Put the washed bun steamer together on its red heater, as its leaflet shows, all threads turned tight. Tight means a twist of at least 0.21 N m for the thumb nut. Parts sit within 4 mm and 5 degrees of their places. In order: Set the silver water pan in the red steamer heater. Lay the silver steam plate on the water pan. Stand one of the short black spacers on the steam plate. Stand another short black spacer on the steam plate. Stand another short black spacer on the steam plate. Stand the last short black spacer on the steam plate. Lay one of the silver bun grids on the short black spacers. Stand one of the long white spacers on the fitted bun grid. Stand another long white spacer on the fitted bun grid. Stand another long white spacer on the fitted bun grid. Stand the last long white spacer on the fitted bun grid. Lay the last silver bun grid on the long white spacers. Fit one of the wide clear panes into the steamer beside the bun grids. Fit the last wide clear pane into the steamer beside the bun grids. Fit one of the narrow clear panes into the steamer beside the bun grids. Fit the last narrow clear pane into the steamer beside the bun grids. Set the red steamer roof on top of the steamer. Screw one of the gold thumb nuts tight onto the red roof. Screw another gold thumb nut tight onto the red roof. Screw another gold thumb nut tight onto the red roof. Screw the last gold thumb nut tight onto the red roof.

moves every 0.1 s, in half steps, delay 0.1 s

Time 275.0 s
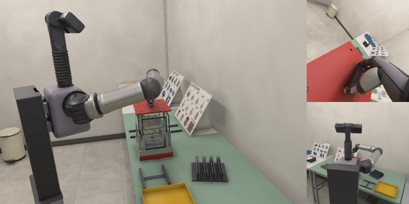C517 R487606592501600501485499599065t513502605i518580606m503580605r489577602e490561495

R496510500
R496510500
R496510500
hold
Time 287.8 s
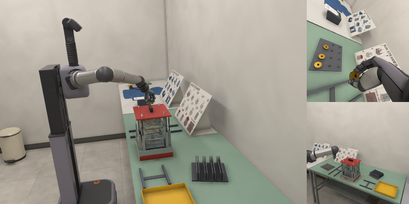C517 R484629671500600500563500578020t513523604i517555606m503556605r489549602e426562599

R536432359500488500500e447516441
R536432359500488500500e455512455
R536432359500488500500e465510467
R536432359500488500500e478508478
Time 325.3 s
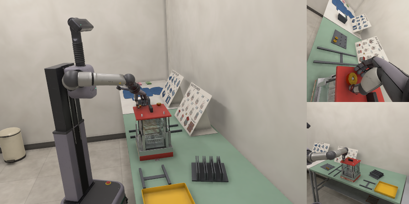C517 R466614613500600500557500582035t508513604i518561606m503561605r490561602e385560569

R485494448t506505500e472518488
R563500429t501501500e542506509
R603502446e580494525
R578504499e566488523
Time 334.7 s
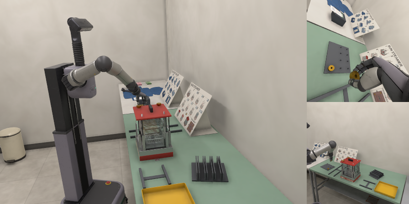C517 R469631672500600500565500576019t513523604i518554605m503555605r489548603e421545602

R506394372500486500500
R504396370500484502500
R504404364500484502500t502525490i499484494
R504412360500484502500
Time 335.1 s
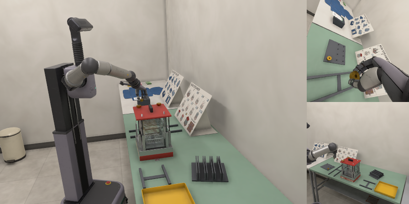C517 R470614651500600500560500580019t513523604i518554605m503555605r489548603e406549583

R506428354500484502500
R505442348500484500500
R507460342500484500500e447542459
R507474338500484500500e459540469
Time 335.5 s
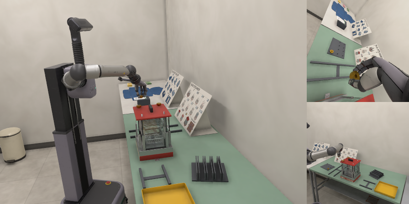C517 R471604627500600500553500585019t512523604i518554605m503555605r489548603e395555574

R507486336500484500500e474534478
R507492336500484500500e486528486
R507496336500484500500e500522494
R507496336500484500500e516518502
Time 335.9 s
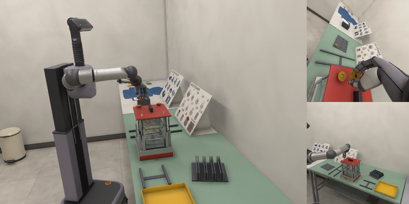C517 R473603604500600501546499589019t512523604i518554605m503555605r489548603e392559571

R507498340498484500500e532516509
R505500348498484500500
R504512384498488500500
R503524422498492500500
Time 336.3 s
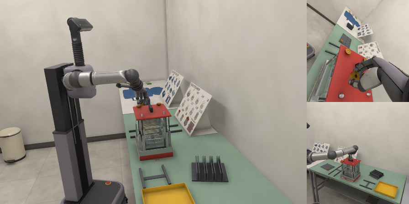C517 R474603578500600501539499592019t512523604i518554605m503555605r489548603e395562572

R501524460
hold
hold
hold
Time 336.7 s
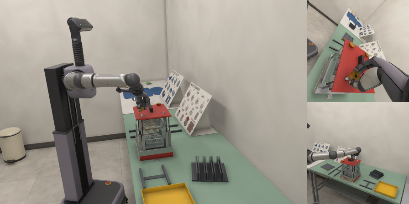C517 R474606571500600500536500593019t512523604i518554605m503555605r489548603e400564574

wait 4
R500496504
hold
hold
hold
R496508504502498498500i498483493
R496516504
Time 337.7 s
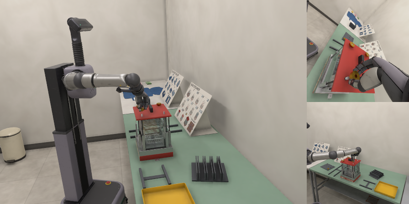C517 R475606571500600500536500593019t512523604i518554605m503555605r489548603e400564574

R496522504
R498522504
R498520504
R498518504
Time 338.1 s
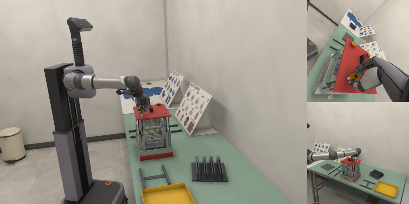C517 R474610571500600501535499594019t512523604i517554605m503555605r489548603e400566574

R498512502
hold
hold
hold
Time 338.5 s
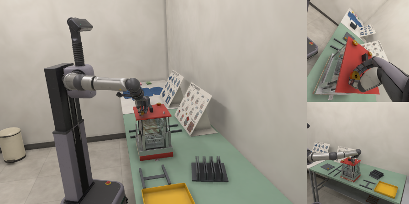C517 R474612571500600501535499594019t512523604i517554605m503555605r489548603e400566574

hold
R498502502
R498508502498508498500
R498508502496542500500
R498504504496584500500
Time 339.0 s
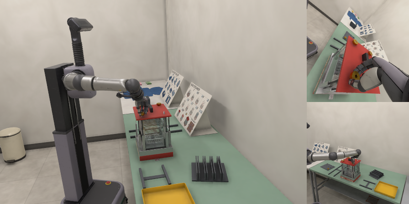C517 R474613571500600500541500591020t512523604i517555605m503555605r489548603e398566572

R498500504498616500500
R500500504500626498500t501526491i500483494m501489496e395492470
R500500504504596496500
R500498504504556496500
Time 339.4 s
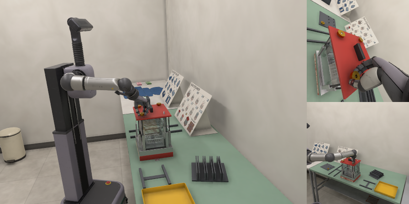C517 R474613572500600498586501552020t511523604i517554605m503556605r489548603e383564567

hold
hold
Rt505525490m501488495
hold
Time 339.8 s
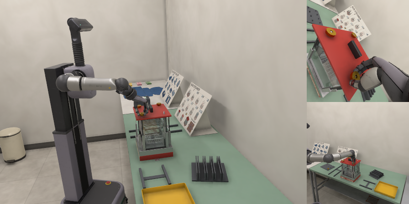C517 R474613572501600500590499543020t509523604i517554605m503556606r489548603e381565567

Rt504519494i500488496m501491497
R500500500t501507499i500496499m500497499
R502500494t499499500i500501500m500501500r500501500
R512500472t499498500i499502500m500502500r500503500
R523502456t499497500i499503500m500503500r500504500
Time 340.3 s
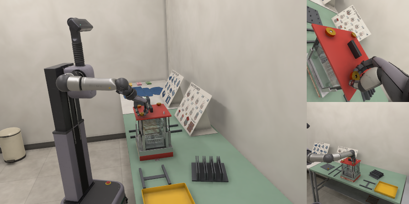C517 R475613571501600500590499543023t510521605i518556605m503557606r489549603e381565567

R528502490t499497500i499502500m500504500r500504500
R517502546m500502500r500503500
R475498590t501499500r500508500
R438496595500500500500t502500500i501501500
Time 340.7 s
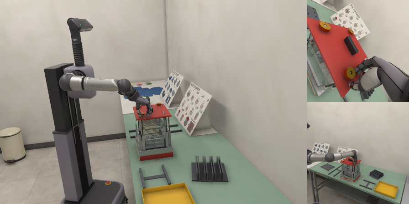C517 R478614571501600500590500543031t506516604i517559605m503560606r489553603e384563568

R435496535t509506500
R461496459t506506500
R516500406e524506504
R560502401t501501500e574498515
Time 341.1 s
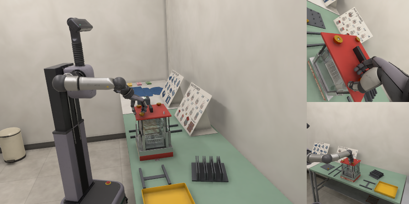C517 R470613575501600500590499543029t512519604i518559605m503560606r490566603e377565566

R561504465m500495499r500493498e568494515
R535502541i499495499m500496499r500498499
R482498598
R438494601i500499500
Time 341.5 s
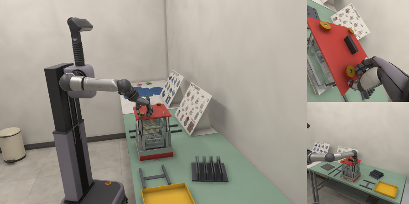C517 R478614570500600500590500543030t510517604i518559605m503560606r489559602e384563568

R435494539t506506500
R463496459
R516500404
R560502401
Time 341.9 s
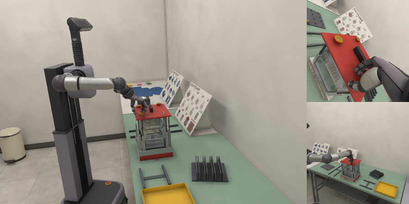C517 R470613575501600500590499543027t512519604i518559605m503560605r490566603e377564566

R561504463r500493499
R537502541r500498500
R482498596e472496494
R440494601r500501500
